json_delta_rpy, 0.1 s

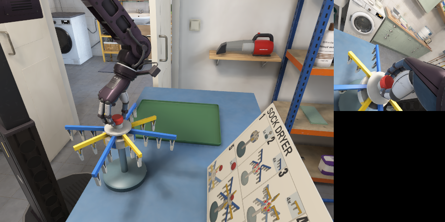R 23 -561 221, 0 0 -100, -100 7 0, 27, tips 12 19 104, 20 59 105, 5 60 105, -8 35 48, -18 34 44. Base. Camera -286 -998 556, 66 55 -52, 64 -77 -1

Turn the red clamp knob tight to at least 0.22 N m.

{"arm": {"rotation": {"roll": 0.0, "pitch": 0.0, "yaw": 0.2}, "grip": 0.40, "thumb": {"thumb_x": 0.0, "thumb_y": -2.2, "thumb_z": -0.1}, "index": {"index_x": 0.0, "index_y": 2.5, "index_z": 0.1}, "middle": {"middle_x": 0.0, "middle_y": 2.5, "middle_z": 0.2}}}
